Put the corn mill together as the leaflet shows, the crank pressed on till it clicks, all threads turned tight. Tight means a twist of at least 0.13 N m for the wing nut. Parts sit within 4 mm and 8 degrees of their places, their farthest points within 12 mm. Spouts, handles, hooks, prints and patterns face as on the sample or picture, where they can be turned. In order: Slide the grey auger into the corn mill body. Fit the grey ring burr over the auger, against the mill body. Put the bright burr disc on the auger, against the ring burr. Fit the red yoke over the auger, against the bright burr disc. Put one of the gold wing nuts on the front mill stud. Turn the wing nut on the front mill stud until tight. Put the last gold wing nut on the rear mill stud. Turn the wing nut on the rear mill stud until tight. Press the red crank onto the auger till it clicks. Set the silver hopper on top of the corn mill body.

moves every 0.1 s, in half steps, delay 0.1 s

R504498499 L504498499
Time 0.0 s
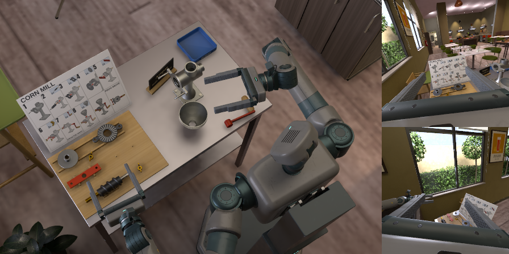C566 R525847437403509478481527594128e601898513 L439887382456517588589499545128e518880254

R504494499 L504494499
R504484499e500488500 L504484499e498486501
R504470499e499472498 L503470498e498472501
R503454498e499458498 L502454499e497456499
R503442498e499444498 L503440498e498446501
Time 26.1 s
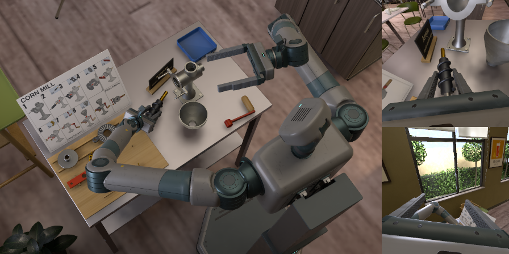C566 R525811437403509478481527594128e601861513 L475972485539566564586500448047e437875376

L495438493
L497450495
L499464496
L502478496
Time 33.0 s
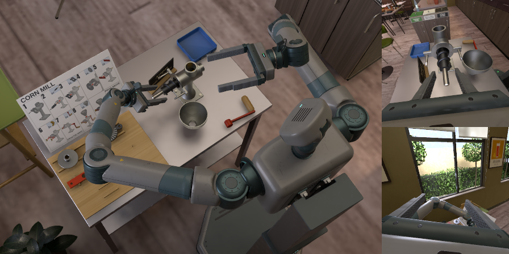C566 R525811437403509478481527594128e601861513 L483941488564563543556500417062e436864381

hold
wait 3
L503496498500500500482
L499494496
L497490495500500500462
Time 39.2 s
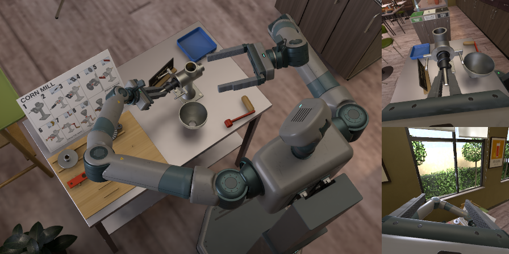C566 R525811437403509478481527594128e601861513 L486940491564563544556500417016e437864383

L502496496502502499500
L506496498
L511496502
L515496504
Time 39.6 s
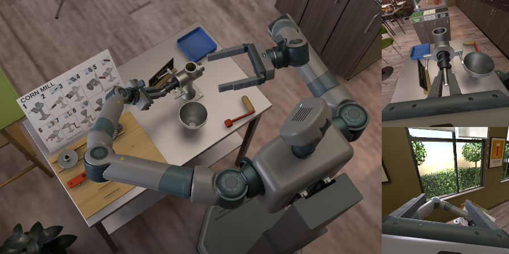C566 R525811437403509478481527594128e601861513 L486940491564563544556500417016e437865382

L517496507
L521496510
L525496512
L529496514
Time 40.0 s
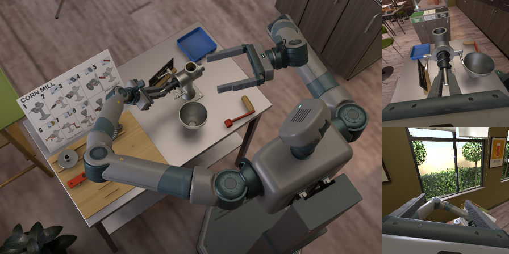C566 R525811436403509478481527594128e601861513 L486940491564563544556500417016e437865383

L506496501500500500500 B500500500
hold
hold
L506496498
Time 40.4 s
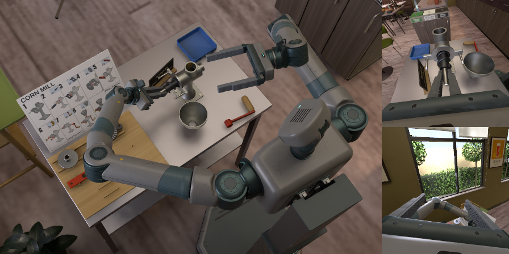C566 R526811437403509478481527594128e601861513 L486940491564563544556500417016e437865383

hold
hold
L507496500502502499500
L503496498
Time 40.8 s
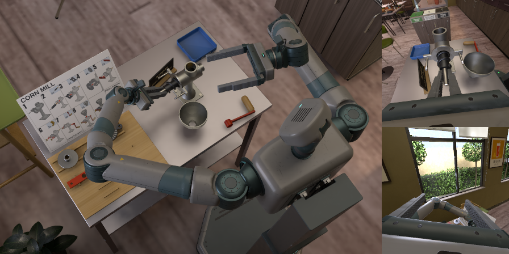C566 R525811437403509478481527594128e601861513 L486940491564563544556500417016e437865382

L501498494501502497500
L501498494502502496500
L502498496
L506498498
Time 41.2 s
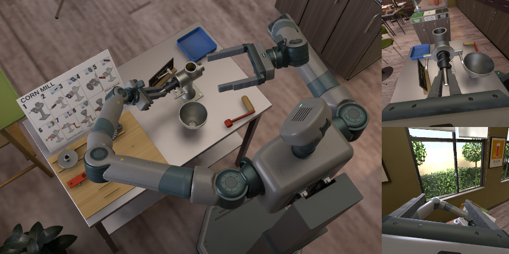C566 R525811437403509478481527594128e601861513 L486940491565562544556500417016e437866382

L511498502
L515498504
L517498507
L520498508
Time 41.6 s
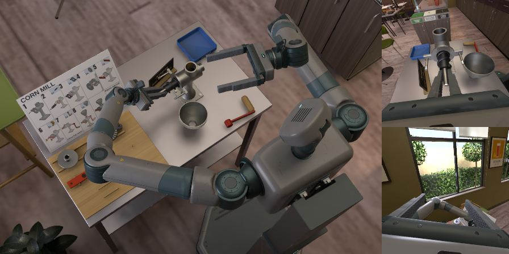C566 R525811436403509478481527594128e600861513 L486940491565562544556500417016e437866382

L524498510
L528498512
L506498501500500500500 B500500500
L506498501502502499500
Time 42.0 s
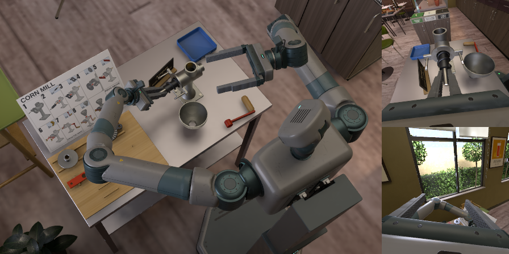C566 R524811436403509478481527594128e600861513 L486940491565562544557500417016e437866382

L504498499
hold
hold
hold
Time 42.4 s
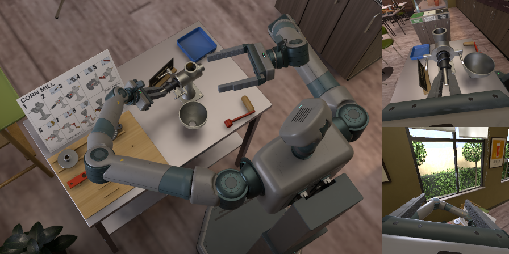C566 R525811437403509478481527594128e601861513 L486940491565562544556500417016e437866382

hold
L508498502
L510496500500502500500
L510496500498502501500
L510494500498502504500
hold
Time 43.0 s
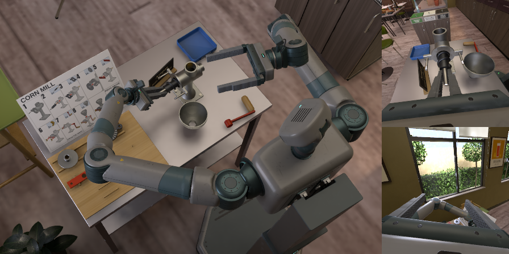C566 R525811436403509478481527594128e600861513 L486940491565562544556500417016e437866382

L510494500498502504500
L510494500498502504500
L510494500498502504500
L507494500
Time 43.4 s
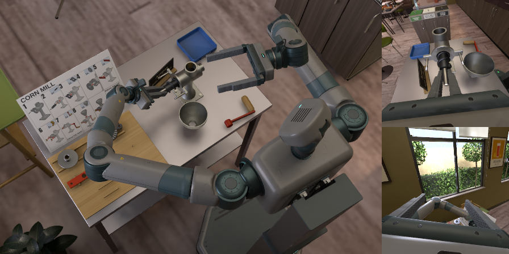C566 R525811436403509478481527594128e600861513 L486940491563565543556500417016e437864383

L507494500498502501500
L506494498498502504500
hold
L507494500
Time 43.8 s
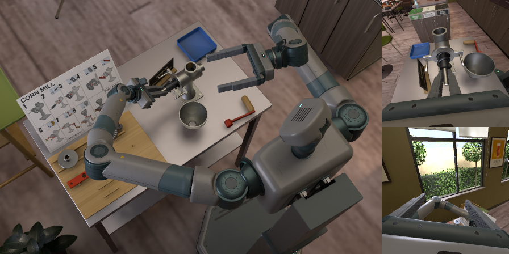C566 R525811437403509478481527594128e600861513 L487939491562566542556500417016e437863384

L511496502500502500500
L515498504
L516498506
L517496507500504500500
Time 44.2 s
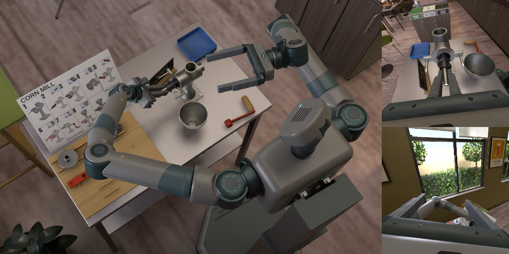C566 R525811436403509478481527594128e600861513 L488939492562566543557500418016e437863384

L517496507
L516496506
L516496506
L516496506
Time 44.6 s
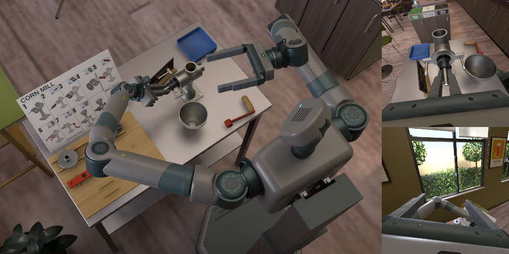C566 R525811436403509478481527594128e600861513 L490940493562566542556500417016e438863387

L518496505
L519496506
L519496506502504499500
L519496506
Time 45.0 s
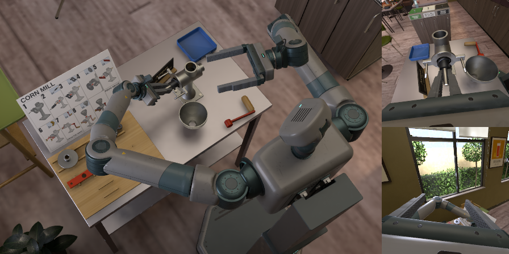C566 R525811436403509478481527594128e600861513 L492940495562566543557500418016e438862388

L519496506
L519496506
L516496506
L516496506
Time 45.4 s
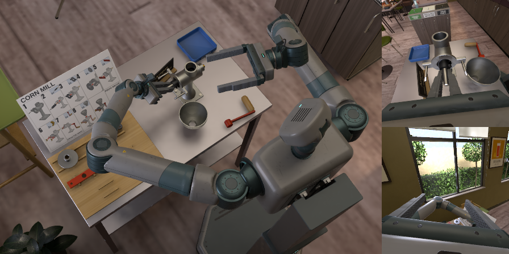C566 R525811436403509478481527594128e600861513 L494940496562566543557500418016e439862390

L519496506
L519494506
L519494506
L519494506
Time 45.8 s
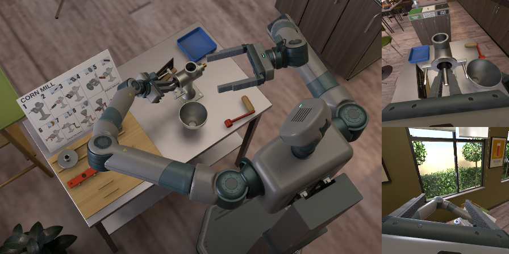C566 R525811436403509478481527594128e600861513 L496939498562566542556500417016e439862392

L519494506
L519494506
L518494505
L515494504e506504515
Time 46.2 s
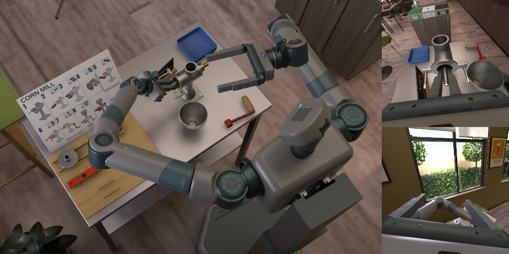C566 R525811437403509478481527594128e600861513 L498939499562566542556500417016e440862393

L515494504
hold
hold
L504498499500500500500
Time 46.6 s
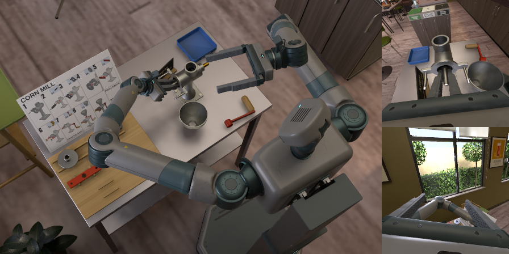C566 R525811436403509478481527594128e600861513 L498939499562566542556500417016e440861394

hold
hold
hold
L503498498
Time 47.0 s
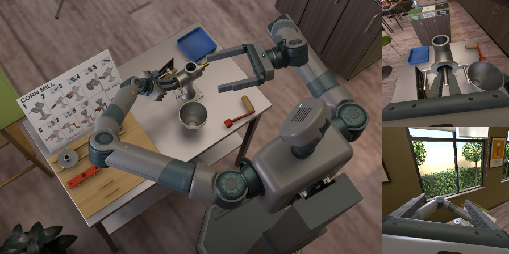C566 R525811436403509478481527594128e600861513 L498939499562566542557500418016e440861394

hold
hold
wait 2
L504498499500500500510
L504498499500500500507
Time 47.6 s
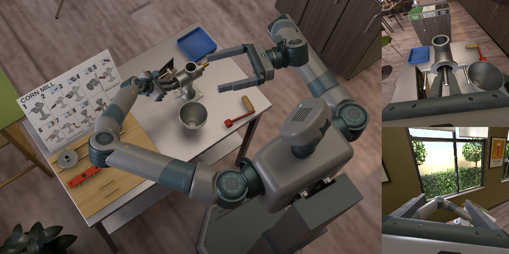C566 R525811437403509478481527594128e600861513 L498939499561566543557500418016e440861394

L503498501
hold
L502496499
L502490496502502499500
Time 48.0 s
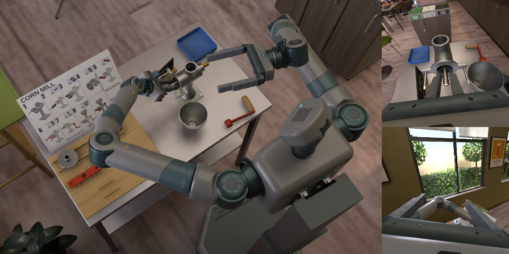C566 R525811436403509478481527594128e600861513 L498939499562566543557500418023e440861394

L492484488502504499500
L475480478
L456476467
L442472458502498499500
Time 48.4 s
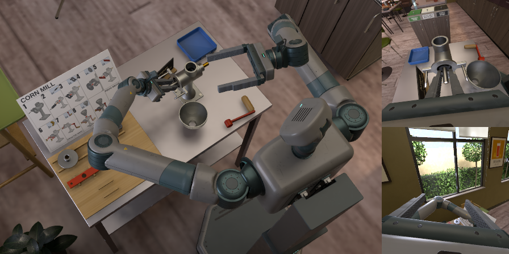C566 R525811437403509478481527594128e600861513 L494937496563566542555500417023e439861390

L433474452502496499540
L424486446502494499540
L414502443500490500540e485506430
L402520439499484498540e488510426
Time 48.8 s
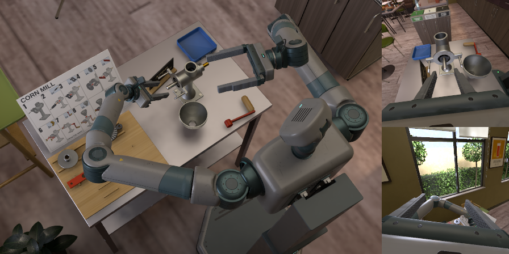C566 R525811436403509478481527594128e600861513 L483934489562565544558501418065e436861381

L394534435499478498533
L389542431499476498500
L388546429500474500500
L385546429500476500500
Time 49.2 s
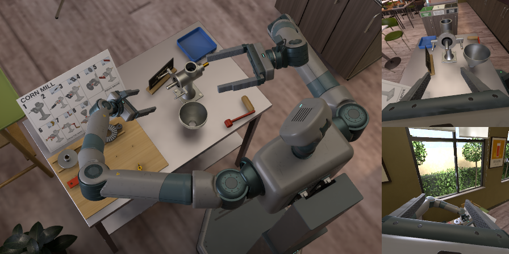C566 R525811436403509478481527594128e600861513 L462941477556565552569500427098e434864363

L385546429500474500500
L385546429502474499500e502520440
L386546430502474499500
L385546429500474500500
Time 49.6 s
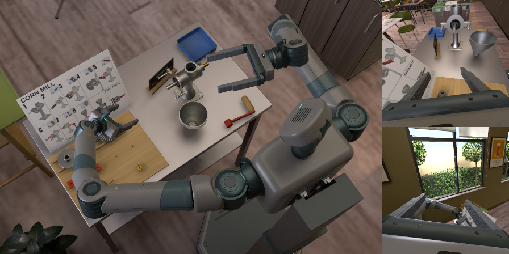C566 R525811436403509478481527594128e600861513 L445948466549564559577499437098e434867354

L391546434500476500500
L404552445500478500500
L426556464500482500500
L458562488501488502500
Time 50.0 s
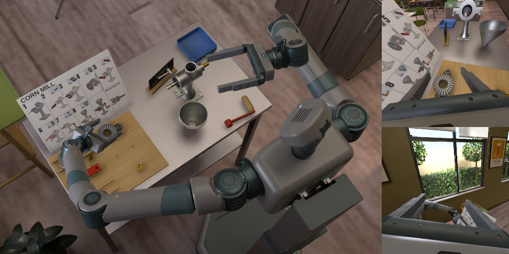C566 R525811436403509478481527594128e601861513 L425958455540563566586499449098e435872346

L484556509501492502500
L501546516
L507528514
L507514507
